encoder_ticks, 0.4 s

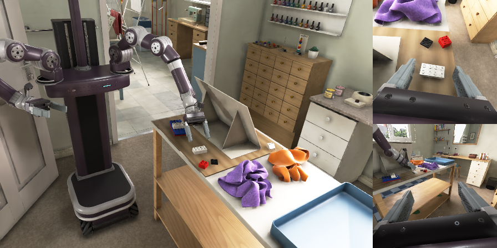R joints 63 65 4 146 -99 -79 134, 312 -206 991, 76 65 -7, 65 -73 21, 94. L joints 26 48 38 62 113 29 39, 632 354 878, 75 -14 -65, -18 -98 0, 80. Torso joints 733. Base. Camera 1502 -281 1549, -73 47 -49, 52 86 5
2766,2782,2089,3709,921,1148,3577,94,2342,2595,2481,2759,3329,2378,2492,80,733,0,0,2048

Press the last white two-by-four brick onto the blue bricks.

2766,2782,2089,3709,921,1148,3577,94,2330,2684,2463,2686,3345,2373,2492,80,733,0,0,2048
